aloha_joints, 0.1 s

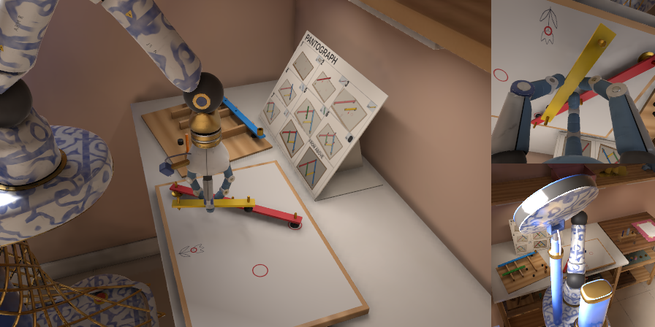R joints 25 29 1 117 -6 35 -93, 424 -174 92, -3 -5 -100, 27 96 -5, 21, tips 0 -22 147, 12 10 146, -15 10 145. Torso joints 533. Base. Camera 304 -838 705, 23 76 -61, 95 -30 -2
[0.429, 0.501, 0.019, 2.045, -0.110, 0.606, -1.623, 0.15, 0.000, -0.022, 0.147, 0.012, 0.010, 0.146, -0.015, 0.010, 0.145, 0.533, 0.000, 0.000, 0.000]

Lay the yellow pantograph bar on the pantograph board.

[0.467, 0.571, -0.064, 1.969, -0.067, 0.595, -1.539, 0.05, 0.000, -0.015, 0.144, 0.010, 0.005, 0.143, -0.013, 0.007, 0.144, 0.533, 0.000, 0.000, 0.000]
